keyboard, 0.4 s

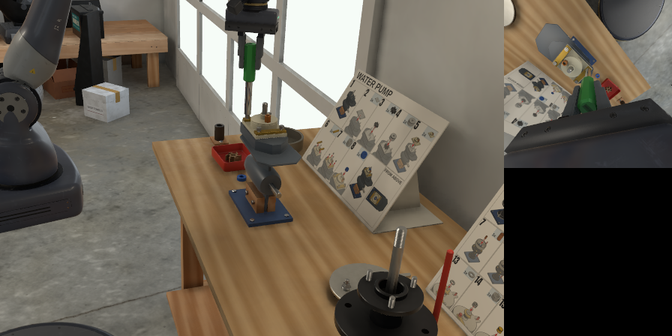R 10 348 1265, -1 100 0, -99 -1 17, 25. Base. Camera 700, 2 43 90, 100 -4 0

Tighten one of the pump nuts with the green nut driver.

> d2 w1 i1 q50 x25
